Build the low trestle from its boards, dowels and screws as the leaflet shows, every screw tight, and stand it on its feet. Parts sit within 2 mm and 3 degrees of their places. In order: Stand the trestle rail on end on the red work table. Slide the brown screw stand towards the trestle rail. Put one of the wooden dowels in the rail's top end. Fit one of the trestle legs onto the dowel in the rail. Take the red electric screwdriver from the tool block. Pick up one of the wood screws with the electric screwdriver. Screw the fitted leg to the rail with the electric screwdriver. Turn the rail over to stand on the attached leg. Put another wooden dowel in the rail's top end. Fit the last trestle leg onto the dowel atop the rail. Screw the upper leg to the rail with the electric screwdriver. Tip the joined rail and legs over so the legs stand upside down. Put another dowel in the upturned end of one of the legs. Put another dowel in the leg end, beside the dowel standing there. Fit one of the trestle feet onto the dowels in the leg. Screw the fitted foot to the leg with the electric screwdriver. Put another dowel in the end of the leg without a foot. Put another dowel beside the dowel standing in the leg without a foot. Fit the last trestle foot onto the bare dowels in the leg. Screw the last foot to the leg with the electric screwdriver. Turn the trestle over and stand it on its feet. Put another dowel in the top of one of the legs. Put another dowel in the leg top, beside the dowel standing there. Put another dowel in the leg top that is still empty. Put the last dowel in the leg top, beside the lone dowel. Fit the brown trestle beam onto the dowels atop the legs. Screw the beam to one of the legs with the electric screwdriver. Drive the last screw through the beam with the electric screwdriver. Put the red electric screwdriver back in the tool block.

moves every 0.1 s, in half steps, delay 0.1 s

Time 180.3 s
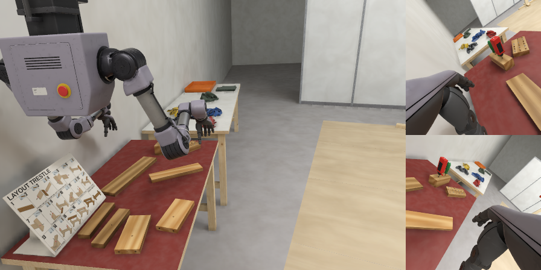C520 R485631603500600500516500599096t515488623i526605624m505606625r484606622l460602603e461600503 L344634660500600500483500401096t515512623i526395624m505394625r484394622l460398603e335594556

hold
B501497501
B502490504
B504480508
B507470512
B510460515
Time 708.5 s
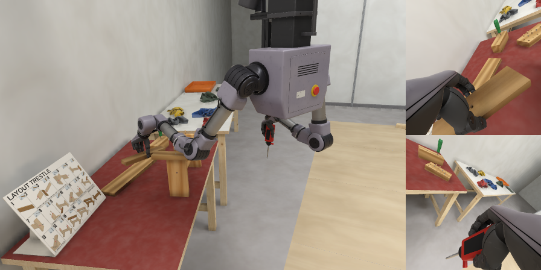C520 R586652660500600500465500594031t493520621i522561623m505570625r486578622l468566610e627628566 L410647600502600499564498423049t517486625i523421625m505422625r488457556l472460551e480614526

Rr503493499l506501500 B506449500
Rr503493499l506501500 B505459500
Rr503493499l506501499 B504469500
Rr503493499l506501499 B502481500
Rr503493499l506501500
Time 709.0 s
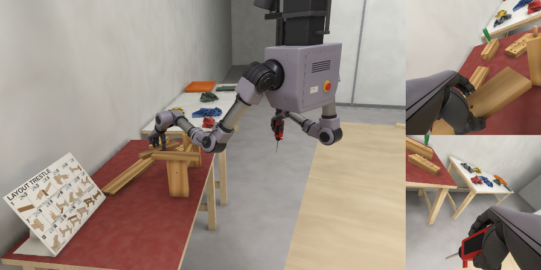C520 R603652676500600500465500594031t492520621i522561623m505570625r486578622l468565610e646628583 L427647615502600499564498423049t515486625i523421625m505421625r488457556l472460551e499614544

Rr503493499l506501500
Rt519547483r503493499l506501500
Rr503493499l506500500
Rr503493499l506501500
Rr503493499l506501500
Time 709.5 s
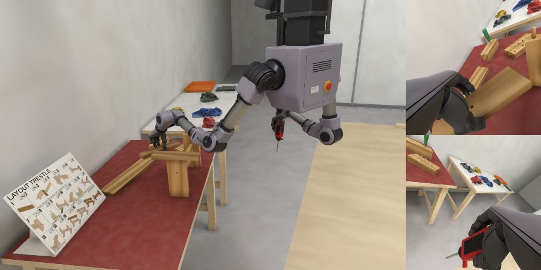C520 R603652676500600500465500594031t493520621i522561623m505570625r486578622l468565610e647628584 L427647615502600499564498423049t515486625i523421625m505421625r488457556l472460551e500614544

Rr503493499l506501500
Rr503493499l506501500
Rr503493499l506501500
Rr503493499l506501500
Rr503493499l506501500
Rr503493499l506501500 L506490506500504500500
Rr503493499l506500500 L518478515500512500500
Rr503493499l506500500 L532462529502522499500
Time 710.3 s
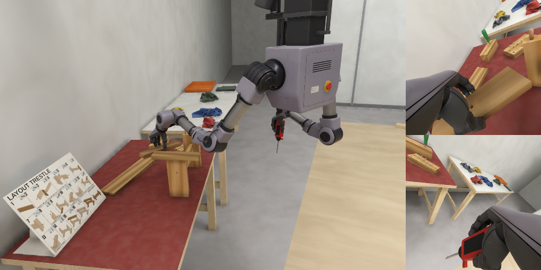C520 R603652676500600500465500594031t493520621i522561623m505570625r486578622l468566610e647628584 L428646616502600499562498422049t515486625i523421625m505421625r488457556l472460551e501614545

Rr503493499l506501500 L544450539502530499500
Rt518547483r503493499l506501499 L551444548502534499500
Rr503493499l506501499 L556444548502536499500
Rr503493499l506501500 L559444551502538499500
Rr503493499l506502500 L559448553500538500500
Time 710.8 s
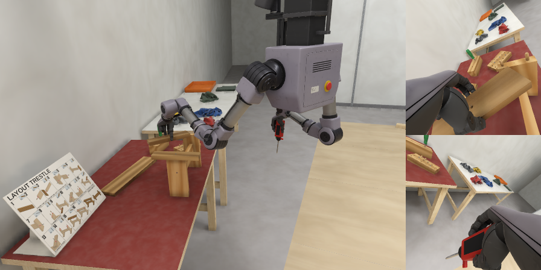C520 R603652676500600500465500594031t493520621i522561623m505570625r486578622l468565609e647628584 L440634627502600500538499408049t515486625i523421625m505421625r488457556l472460551e502614551

Rr503493499l506501500 L561454557500538500500
Rr503493499l506501500 L562462561501538497500
Rr503493499l506501500 L564474564502538499500
Rr503493499l506501500 L567484567502538499500
Rr503493499l506501500 L564500566501534502500
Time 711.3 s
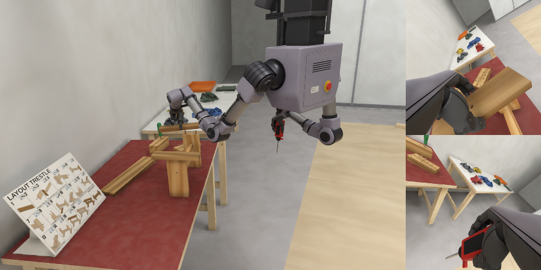C520 R603652676500600500465500594031t493520621i522561623m505570625r486578622l468566610e647628584 L456624642501600500505500400049t515486625i523421625m505421625r488457556l472460551e506610566

Rr503493499l506501500 L555512559501530502500
Rr503493499l506500500 L542516545501522502500
Rr503493499l506500500 L528510530500514500500
Rr503493499l506501500 L514506516500508500500
Rr503493499l506501500 L506502506
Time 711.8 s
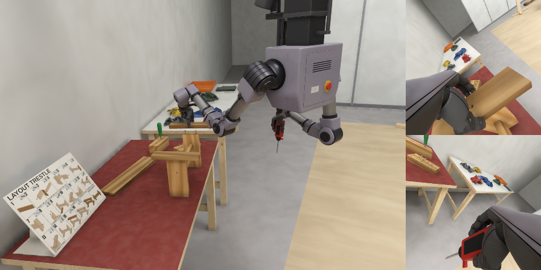C520 R603652676500600500465500594031t493520621i522561623m505570625r486578622l468565610e647628584 L468627654501600500484500401049t515486625i523421625m505421625r488457556l472460551e513607577

Rr503493499l506501500
Rr503493499l506501500
Rr503493499l506501500
Rr503493499l506501499
Rr503493499l506500499
Rr503493499l506501500
Rr503493499l506501500
Rr503493499l506501500 Lt504451481i498526494
Rr503493499l506501500 L500500500
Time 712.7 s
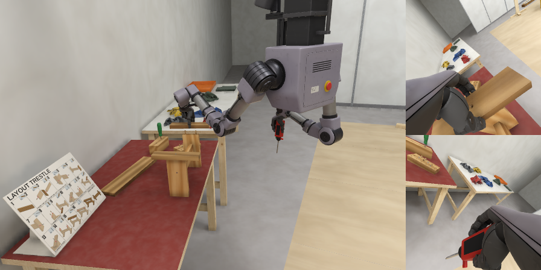C520 R603652676500600500465500594031t493520621i522561623m505570625r486578622l468565610e647628584 L469627654501600500483500401049t515486625i523421625m505421625r488457556l472460551e514607578

Rr503493499l506501500 L500510500501502502500
Rr503493499l506501500 L502518499499502503500
Rr503493499l506501500 L502518499
Rr503493499l506501500 L500514500
Rr503493499l506501500 L498510501
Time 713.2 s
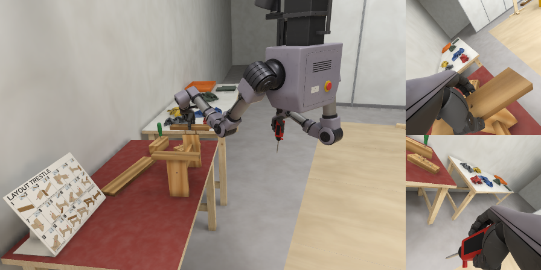C520 R604652676500600500465500594031t493520621i522561623m505570625r486578622l468566610e647628584 L469630654500600500482500402049t513485624i523422625m505421625r488457556l472460551e515608577

Rr503493499l506501500 L500508500t507451481
Rr503493499l506501500 L500506500
Rr503493499l506500500 L500506500
Rr503493499l506500500 L498506501
Rr503493499l506501500 L500506500
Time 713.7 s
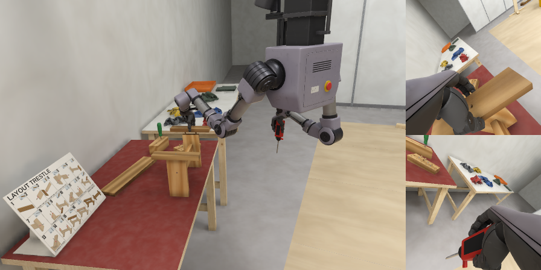C520 R603652676500600500465500594031t493520621i522561623m505570625r486578622l468566610e647628584 L469633654500600500482500402049t514485624i523421625m505421625r488457556l472460551e515609577

Rr503493499l506501500 L500510500
Rr503493499l506501500 L501514502
Rr503493499l506501499
Rr503493499l506501499 L500510500
Rr503493499l506501500
Rr503493499l506501500
Rr503493499l506501500
Rr503493499l506501500 L500516500
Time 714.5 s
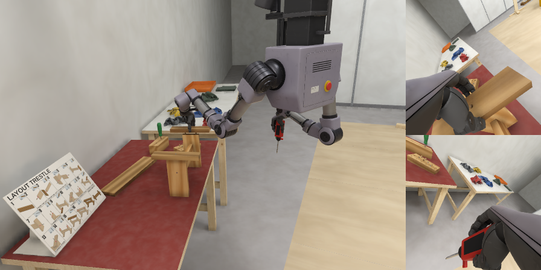C520 R603653676500600500465500594031t493520621i522561623m505570625r486578622l468566610e647628584 L469634654499600500482500402049t515486624i523422625m505422625r488457556l472460551e515609576

Rr503493499l506501500 L500520500
Rr503493499l506501500 L500524500
Rr503493499l506501500 L502528499
Rr503493499l506501500 L502532499
Rr503493499l506501500 L501534497
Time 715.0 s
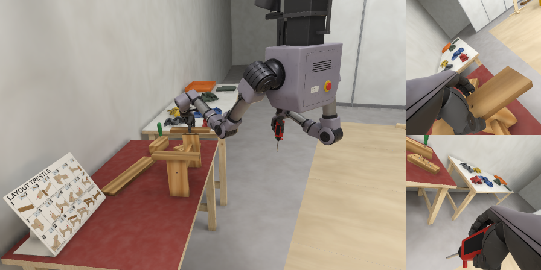C520 R603652676499600500465500594031t493520621i522561623m505570625r486578622l468566610e647628584 L468635654499600500482500402049t515487624i523423625m505423625r488457556l472460551e516609576

Rr503493499l506500500 L501536497
Rt517547483r503493499l506500500 L501538497
Rr503493499l506501500
Rr503493499l506501500 L502530495
Rr503493499l506501500
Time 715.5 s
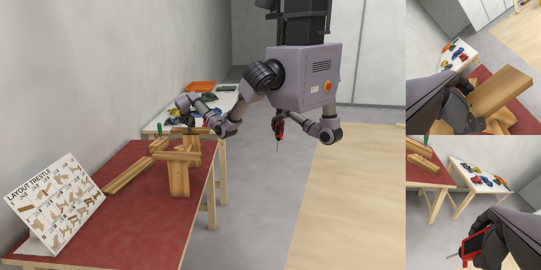C520 R603653676499600500465500594031t493520621i522561623m505570625r486578622l468566610e647628584 L468637655499600501482500402049t516487624i523423625m505423624r488457556l472460551e516609576

Rt518547484r503493499l506501499
Rr503493499l506501499
Rr503493499l506501500
Rr503493499l506501500 L502526495
Rr503493499l506501500 L502520495
Rr503493499l506501500 L502514495
Rr503493499l506501500 L501508496
Rr503493499l506501500 L501506496t503462490i499518497m500516496
Rr503493499l506500500 Lt501489499i500505499m500505499
Rr503493499l506500500 L501506497t500501500i500501500m500501500
Rr503493499l506501500 Li500500499m500500499
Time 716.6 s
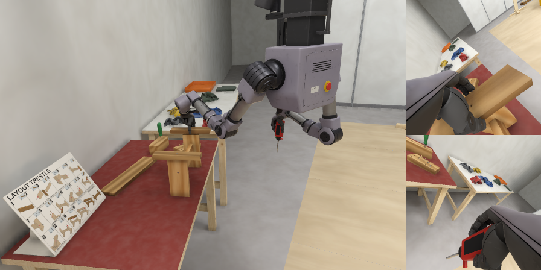C520 R603652676500600500465500594031t493520621i522561623m505570625r486578622l468566610e647628584 L469637655499600500482500402050t516487624i523422625m505422625r488457556l472460551e516609576

Rr503493499l506501500 Lt500501500i500499500m500500499
Rr503493499l506501500
Rr503493499l506501500 Lt500503499i500498500m500498500
Rr503493499l506501500 Lt500506499i501494500m500494501r500501503l500501503
Rr503493499l506501500 Lt500506500i501490500m500488501r500501505l500501504
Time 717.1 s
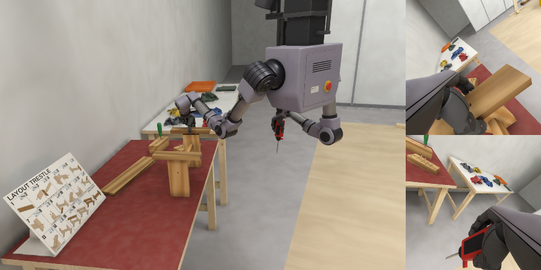C520 R603652676500600500465500594031t493520621i522561623m505570625r486578622l468566610e647628584 L469637654499600500482500402056t515490624i524419625m505420624r488457556l472460551e516609576

Rr503493499l506501500 Lt500506500i501489500m500487501r500501505l500501505
Rr503493499l506500499 Lt500505500i501492500r500501505l500501504
Rr503493499l506500499 Lt500503500i500497500m500497500r500501504l500501504
Rr503493499l506501500 Li500501500m500501500r500502504
Rr503493499l506502500 L500500500m500502500
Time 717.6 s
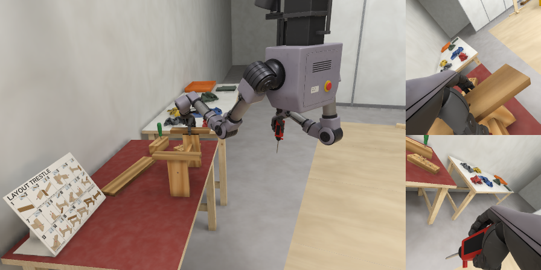C520 R603652676500600500465500594031t493520621i522561623m505570625r486578622l468565609e647628584 L469637654499600500482500402078t515499624i525406625m505405625r489459563l473462558e516609576

Rr503493499l506501500
Rr503493499l506501500
Rr503493499l506501500 L500498500
Rr503493499l506501500
Rr503493499l506501500
Rr503493499l506501500
Rr503493499l506501500
Rr503493499l506500500
Rr503493499l506500500
Rr503493499l506501500 L500494500
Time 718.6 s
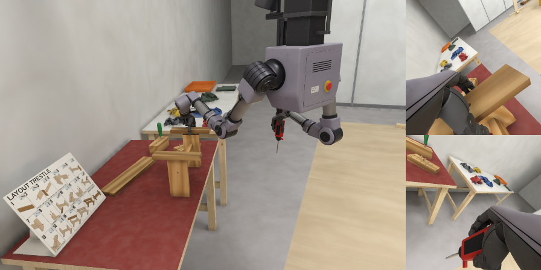C520 R603652676500600500465500594031t493520621i522561623m505570625r486578622l468566610e647628584 L469637654499600500482500402077t515499624i525408625m505407625r489460566l473462559e516609576

Rr503493499l506501500 L500478500
Rr503493499l506501500 L500458500
Rr503493499l506501500 L500444500
Rr503493499l506501500 L501440502
Rr503493499l506500499 L499452503
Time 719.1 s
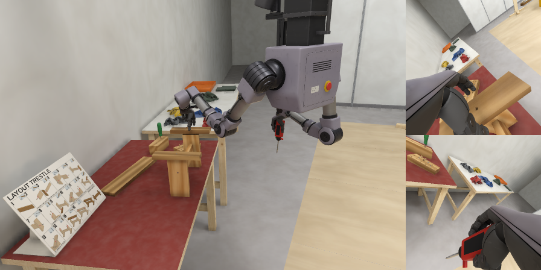C520 R603652676500600500465500594031t493520621i522561623m505570625r486578622l468566610e647628584 L469628654499600500482500402077t515499624i525408625m505407625r489460566l473462559e515608577

Rr503493499l507500499 L500468500
Rr503493499l506501500 L500486500
Rr503493499l506502500
Rr503493499l506502500
Rr503493499l506501500 L500500500
Rr503493499l506501500 B501500502
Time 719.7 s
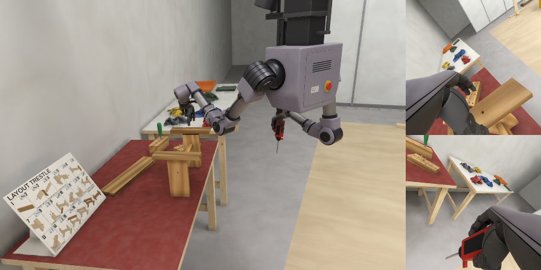C520 R603652676500600500465500594031t493520621i522561623m505570625r486578622l468566610e647628584 L469622654499600500482500402077t515499624i525408625m505407625r489460566l473462559e513606579

Rr503493499l507500500 B505501512
Rr503493499l507500500 B512503529
Rr503493499l506501500 B520505546
Rr503493499l506501500 B526507558
Rr503493499l506501500 B528507563
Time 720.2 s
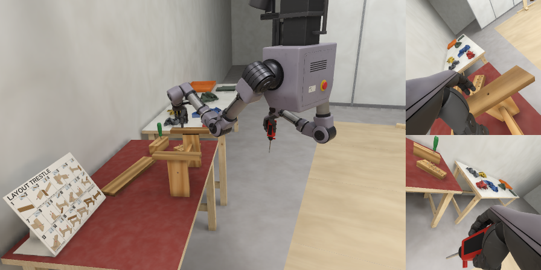C520 R588652680500600500456500590031t493520621i522561623m505570625r486578622l468565610e642628590 L455623645499600500491500400077t515499624i525408625m505407625r489460566l473462559e509606576

Rr503493499l506501500 B526507559
Rr503493499l506501500 B521506549
Rr503493499l506501500 B514504532
Rr503493499l506501500 B506501515
Rr503493499l507501499 B506499514
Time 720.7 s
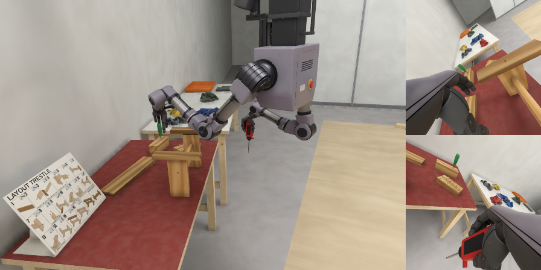C520 R557652683500600500441500581031t493520621i522561623m505570625r486578622l468566610e624628605 L432622626499600500508500400077t515499624i525408625m505407625r489460566l473462559e496606566

Rr503493499l507500499 B513499529
Rr503493499l506501500 B521500548
Rr503493499l506502500 B527500561
Rr503493499l506501500 B528500563
Rr503493499l506501500 B526500557
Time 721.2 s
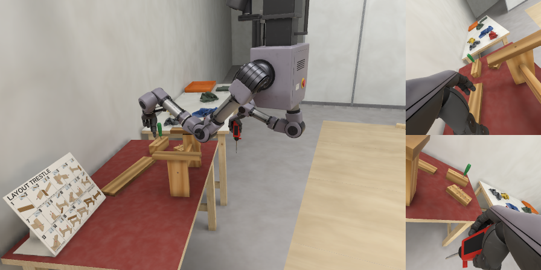C520 R533652683500600500430500572031t493520621i522561623m505570625r486578622l468566610e613628615 L418622610499600500523500403077t515499624i525408625m505407625r489460566l473462559e491606560

Rr503493499l506501500 B520500544
Rr503493499l506501500 B512500526
Rr503493499l506500500
Rr503493499l506500500
Rr503493499l506501500
